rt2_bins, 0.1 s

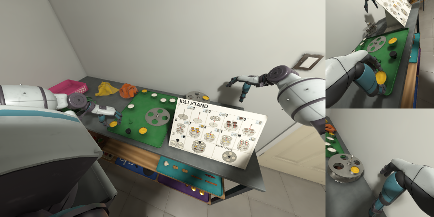R 960 104 194, 11 18 -98, 52 83 21, 119, tips 21 -14 152, 30 130 154, 6 130 154. L 279 619 48, 0 0 -100, -93 37 0, 46, tips 22 -25 153, 33 -93 154, 9 -91 154. Base. Head 42 43. Camera 160 56 629, 54 49 -69, 67 -74 0

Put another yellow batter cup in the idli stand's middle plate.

0 128 128 128 128 128 128 0 128 128 128 128 128 128 128 128 128 131 126 140 128 128 128 187 128 128 128 128 128 128 128 128 128 128 128 128 128 128
